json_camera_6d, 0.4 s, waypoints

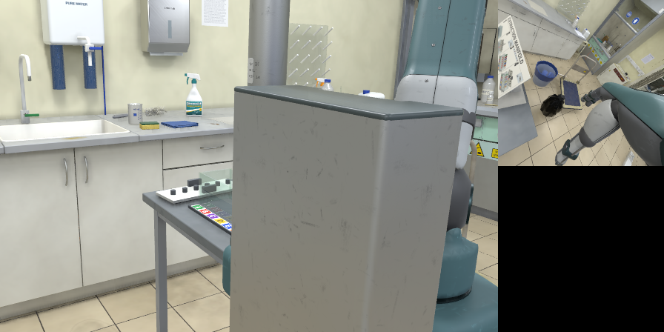R 471 -225 1094, -2 97 24, 43 -21 88, 96, tips 15 -12 123, 21 106 124, 4 106 125. Base. Camera 464, 3 -97 -25
{"arm": {"position": [0.471, -0.225, 1.094], "rotation": [-0.904, -0.126, 0.409, 0.427, -0.211, 0.879], "gripper": 0.096, "thumb": [0.015, -0.012, 0.123], "index": [0.021, 0.106, 0.124], "middle": [0.004, 0.106, 0.125]}, "base": [0.000, 0.000, 0.000]}

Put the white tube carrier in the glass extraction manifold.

{"arm": {"position": [0.472, -0.225, 1.094], "rotation": [-0.903, -0.125, 0.411, 0.429, -0.211, 0.878], "gripper": 0.096, "thumb": [0.015, -0.012, 0.123], "index": [0.021, 0.106, 0.124], "middle": [0.004, 0.106, 0.125]}, "base": [0.000, 0.000, 0.107]}
